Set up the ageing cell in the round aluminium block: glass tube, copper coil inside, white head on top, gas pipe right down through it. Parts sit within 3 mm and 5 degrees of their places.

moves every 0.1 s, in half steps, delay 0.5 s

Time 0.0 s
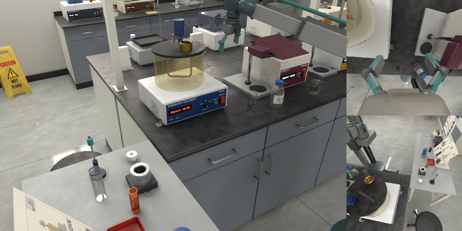C531 R565604584499596526577484562096e585556555

hold
R504500486
R512498463
R522496429
R530496399
R532496378501496502500
R527496367499492502500
R519496361497488505500
R508496360495486506500
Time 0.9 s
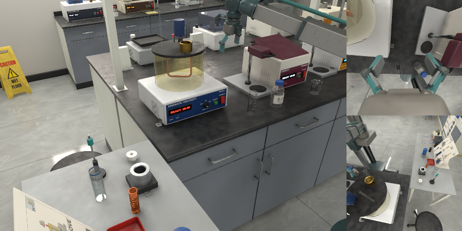C531 R566604579499596526577484562096e586556550

R495498359496482507500
R483498359497480509470
R467500362497478509500
R455500365497476511500
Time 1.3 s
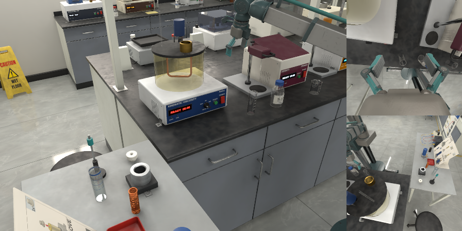C531 R571603558496596526575486565096e593556531

R442500371497476511500
R432500376497476511500
R421500382499476511500
R412502387500474513500
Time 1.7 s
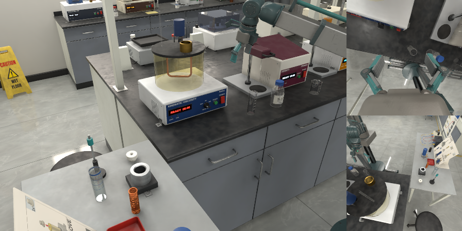C531 R568603535489596524568490573095e596556511

R405502393500474513500
R400502396500474513500
R399502399500476513500
R397502399500476513500
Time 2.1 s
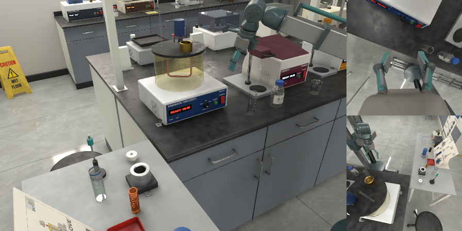C531 R558603514480596521558494581066e592556494

R399502399502478512500
R399502399502480512500
R402502402502482512500
R405502407501484510500
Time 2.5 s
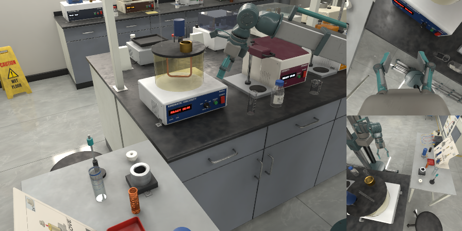C531 R541603496471594517545498589066e581557481

R418502420500488508500
R434502434502492506500
R455500455501494504500
R475500474
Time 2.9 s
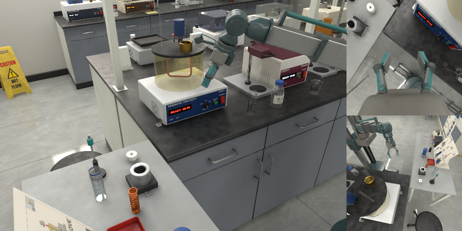C531 R524603480463592515535499594066e569558468

hold
hold
R500500500
hold
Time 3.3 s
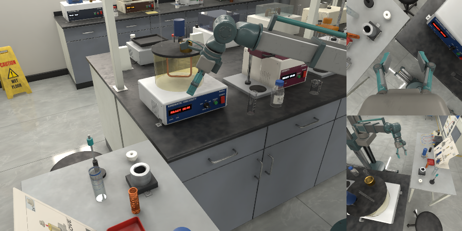C531 R512604468459590513529499596066e560559459

B501500500
B508500500
B520500500
B535500501
B547500501
B555500501
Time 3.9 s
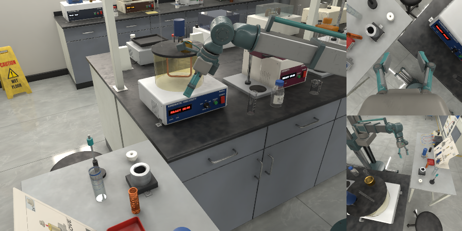C531 R511604467458590513528500596066e559559458

B560500501
B562500501
B561500501
B556500501
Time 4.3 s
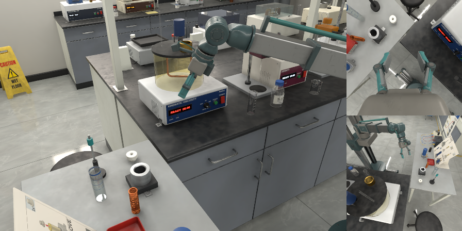C531 R502603462458590512528500596066e547559451

B548500501
B537500500
B525500500
B511500500
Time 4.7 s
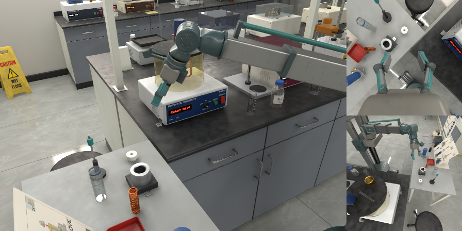C531 R479604449458590512528500596066e524559438

hold
hold
R488512489 B501500500
R471530473
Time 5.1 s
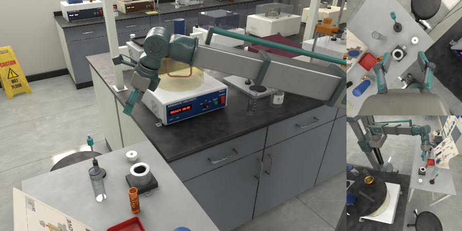C531 R461604439458590513528499596066e508559430

R451548454
R439560443
R431568435
R425574430
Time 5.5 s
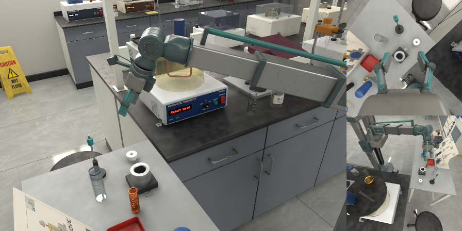C531 R461604439458590512528500596066e508559430

R424576426
R427574428
R432572432
R439568443
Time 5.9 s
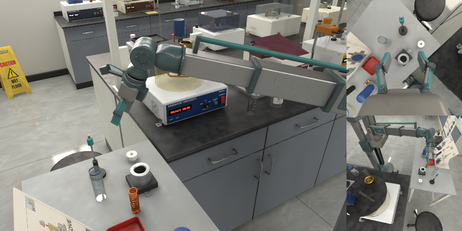C531 R452611431458590512528500596066e499567422

R457560459
R474550474498500501500
R488534489
hold
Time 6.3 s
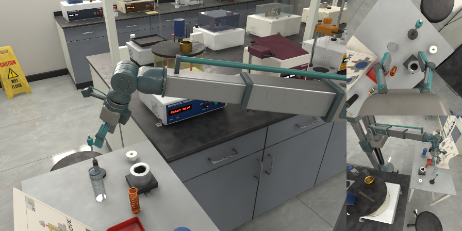C531 R440624419458590513528500596066e487578412

hold
hold
hold
R500522500
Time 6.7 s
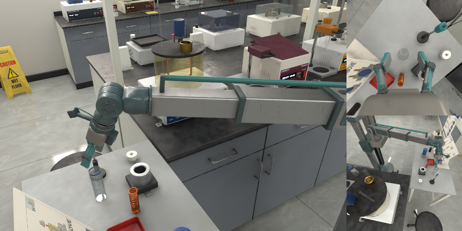C531 R432634413458590512528500596066e481585407

R500546500
R501566502
R501572502
R502562501
R502548501
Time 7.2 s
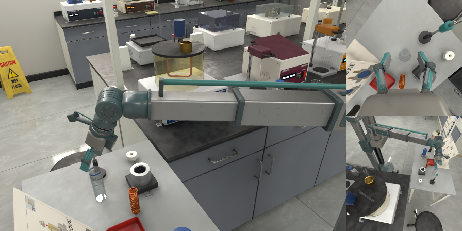C531 R432635412458590512528500596066e481587407

R500528500
hold
R500504500
R500500500500500500465
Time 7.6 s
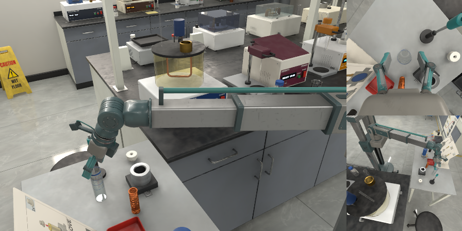C531 R432645412458590512528500596066e481597407

R500500500
hold
R500502500
hold
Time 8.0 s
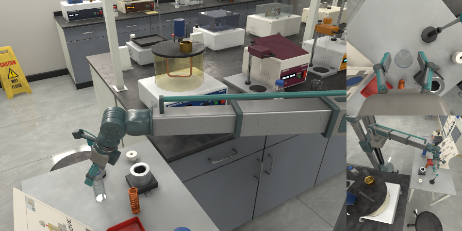C531 R432650413458590512528500596066e481600407

hold
hold
hold
R500500500500500500492
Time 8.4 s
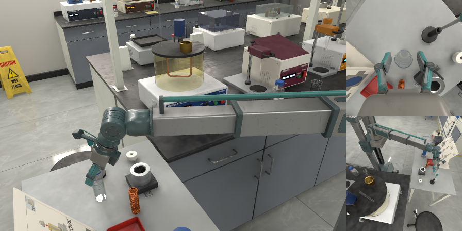C531 R432650413458590512528500596053e481600407

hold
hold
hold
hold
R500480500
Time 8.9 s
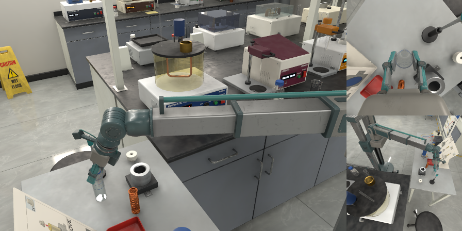C531 R432650412458590512528500596037e481600407

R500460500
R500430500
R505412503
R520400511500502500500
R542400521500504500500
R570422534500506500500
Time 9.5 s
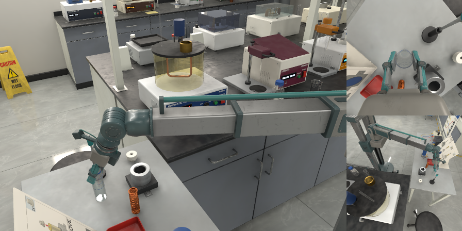C531 R432649413458590512528500596037e481598407

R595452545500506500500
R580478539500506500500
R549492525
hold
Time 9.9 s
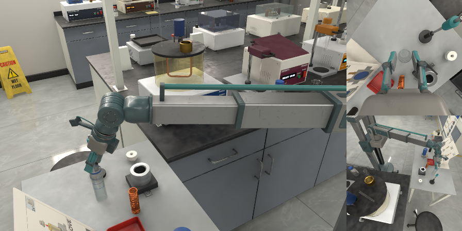C531 R434635413458590512528500596034e484584408

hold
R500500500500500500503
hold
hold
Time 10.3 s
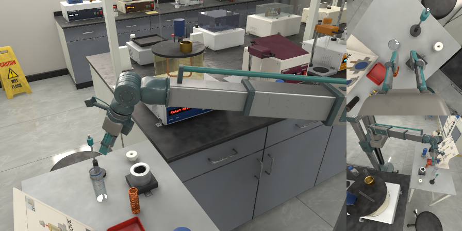C531 R447626420458590513531501595029e496579413

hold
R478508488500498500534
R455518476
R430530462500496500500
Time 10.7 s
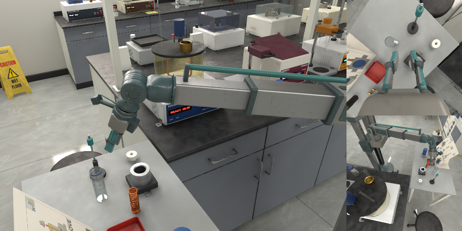C531 R448626420458590514532501595029e497579413

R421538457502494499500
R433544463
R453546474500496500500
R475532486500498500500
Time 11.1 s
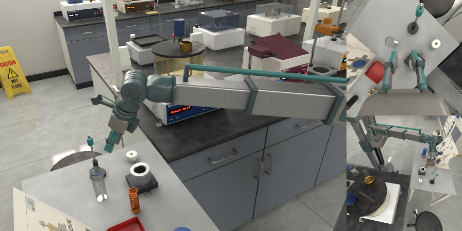C531 R447627420458590513531501595043e494580412

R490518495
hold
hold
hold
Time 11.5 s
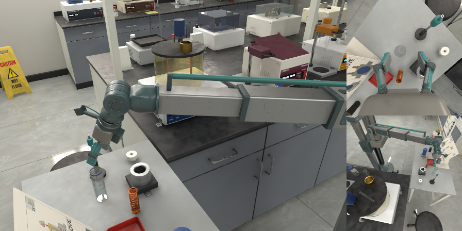C531 R435633413458590513529500596066e483585407

hold
R500520500
R500542500
R500562500
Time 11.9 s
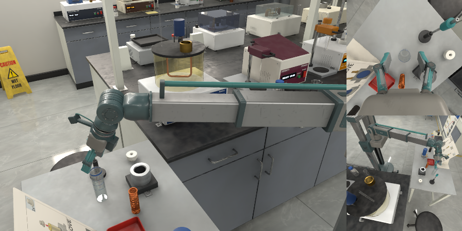C531 R433636412458590513528500596066e482587406

R500568500
R502560499
R502546499
R499526498
hold
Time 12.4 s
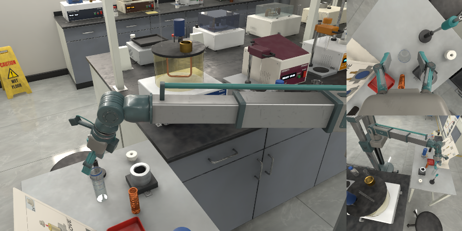C531 R433640412458590512528500596066e482592406

hold
R500500500500500500465
R500500500
R500502500
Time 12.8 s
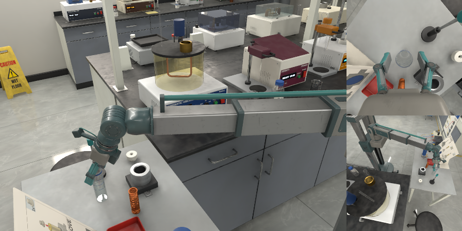C531 R433650412458590513528500596066e482600406

hold
hold
hold
hold
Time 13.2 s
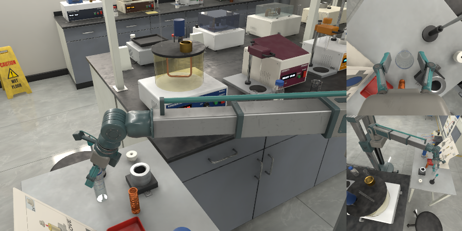C531 R433651412458590513528500596065e482600406

R500500500500500500492
hold
hold
hold
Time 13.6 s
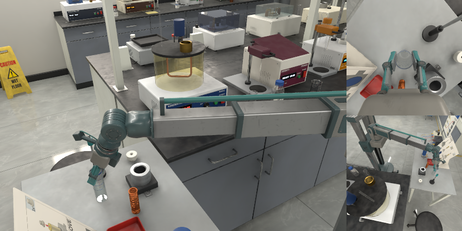C531 R433651412458590513528500596037e482600406

hold
R500480500
R500460500
R501432502
R505414503
R520400511500502500500
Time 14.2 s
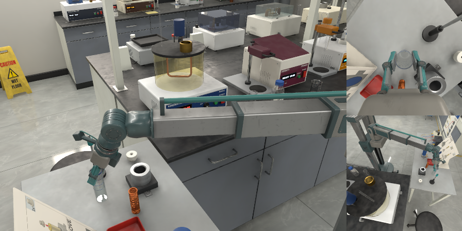C531 R433651412458590513528500596037e482600406

R539400520
R568422534500504500500
R591450548500506500500
R606476556500508500500
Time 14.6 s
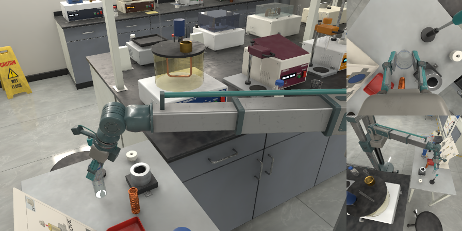C531 R433642412458590513528500596037e482592406

R611490557500508500500
R603498553500506500500
R589502547500504500500
R564514533
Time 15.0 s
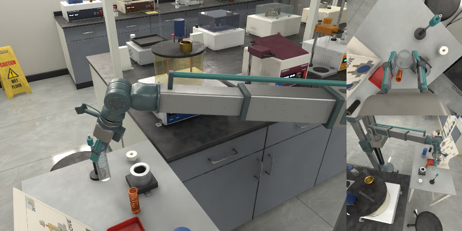C531 R442628417458590513530500595037e491580410

R539524520500502500500
R519522509
hold
hold
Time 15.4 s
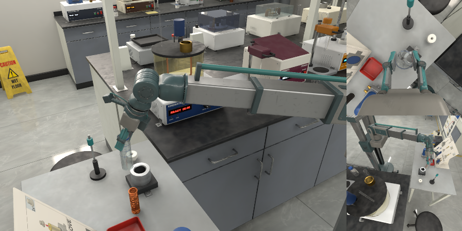C531 R460627426459590515534500594037e508580418

hold
hold
R501508502
R501516502
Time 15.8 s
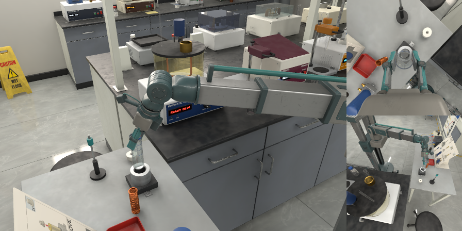C531 R465630428459590515534500594037e513583420

R501522502
R500524500
R500526500
R500528500
R500536500
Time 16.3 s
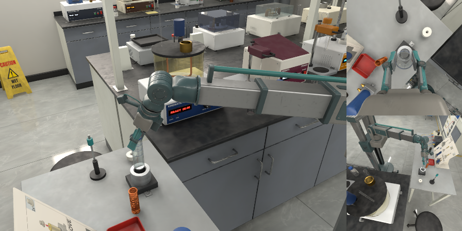C531 R465631428459590515534500594037e513583420

R502542499
R502542499
R500536500
R500526500
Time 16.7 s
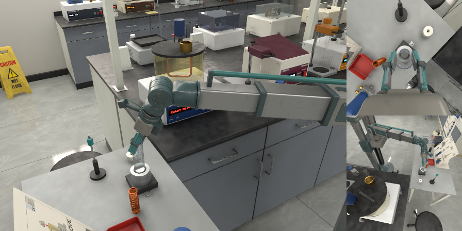C531 R465636429459590515534500594037e513587420

R500518500
hold
hold
hold
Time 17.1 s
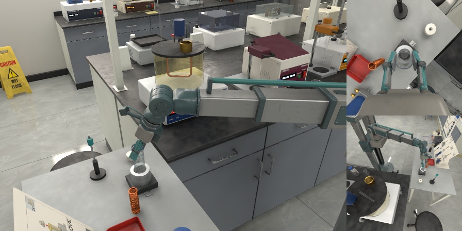C531 R465643428459590515534500594037e514593420

R500502500500500500517
hold
hold
hold
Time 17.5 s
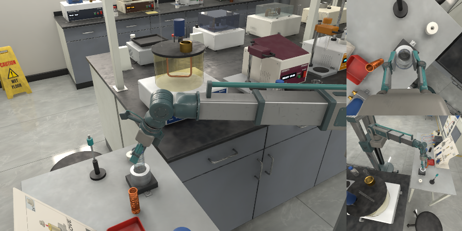C531 R465645428459590515534500594037e514595420

hold
hold
R500496500
R500474500
R499446498
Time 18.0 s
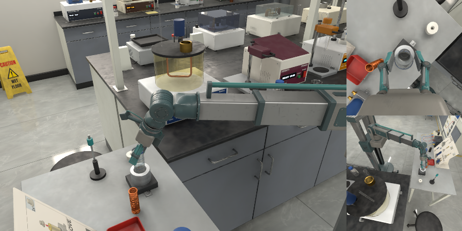C531 R465645428459590515534500594054e514595420

R499414490499498498503
R499396475499496498500
R497418438499492498500
R495458404499488498500
R494510379499486498500
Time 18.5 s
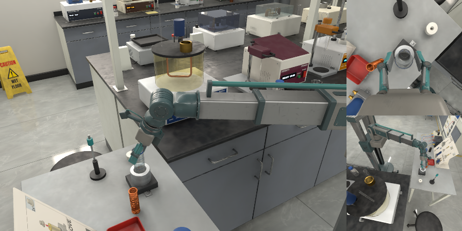C531 R465642428459590515534500594054e514592420

R493544377499486498500
R496570393499486498500
R496582416500488500500
R499582448
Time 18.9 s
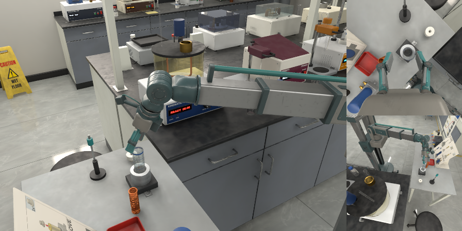C531 R465628420459590513531500595057e513580414

R500570473
R501546489
hold
hold
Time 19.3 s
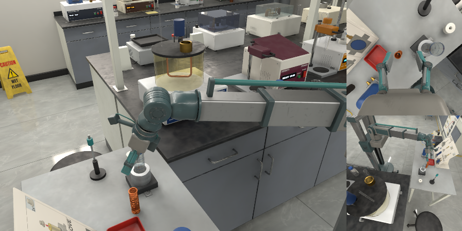C531 R464637402459591510523500597057e511588399

hold
hold
R500518500
R500534500
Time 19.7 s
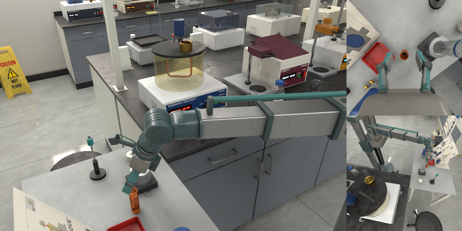C531 R463646398459590510522500598057e512596396

R500542500
R500538500
R500524500
hold
hold
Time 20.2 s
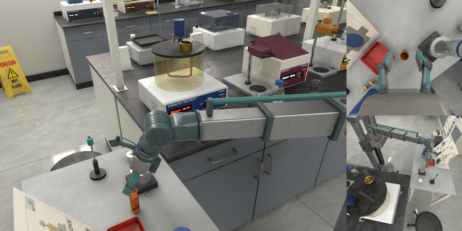C531 R464649398459591509522500598057e512598396

R500500500499500498464
R500502500
hold
hold
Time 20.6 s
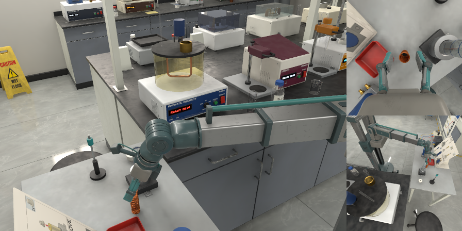C531 R463654398459591509522500598057e512602396

hold
hold
hold
hold
R500500500500500500492
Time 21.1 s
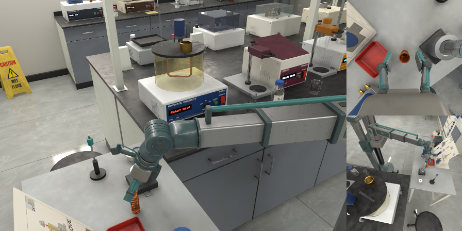C531 R463654398459591509522500598046e511603396

hold
hold
hold
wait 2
R500480500
